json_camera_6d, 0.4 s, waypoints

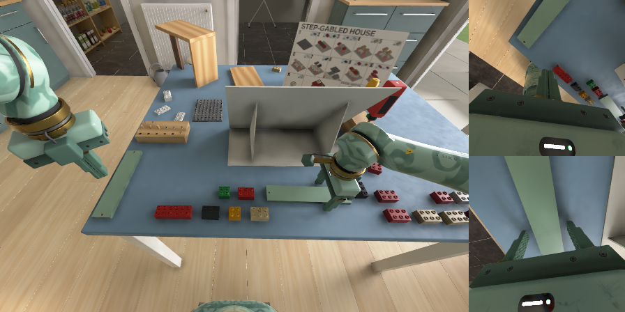R 261 111 515, 1 64 77, 3 -77 64, 76. L -281 31 366, 1 64 77, 86 -40 32, 0. Base. Head 0 50. Camera 482, 0 -64 -77
{"right": {"position": [0.261, 0.111, 0.515], "rotation": [-0.999, -0.022, 0.027, 0.034, -0.768, 0.639], "gripper": 0.076}, "left": {"position": [-0.281, 0.031, 0.366], "rotation": [-0.511, -0.659, 0.553, 0.860, -0.396, 0.323], "gripper": 0.000}, "base": [0.000, 0.000, 0.000], "head": [-0.001, 0.874]}

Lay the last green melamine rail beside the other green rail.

{"right": {"position": [0.260, 0.110, 0.515], "rotation": [-0.999, -0.021, 0.027, 0.034, -0.769, 0.639], "gripper": 0.036}, "left": {"position": [-0.281, 0.031, 0.366], "rotation": [-0.512, -0.665, 0.543, 0.859, -0.395, 0.326], "gripper": 0.005}, "base": [0.000, 0.000, 0.000], "head": [-0.002, 0.874]}
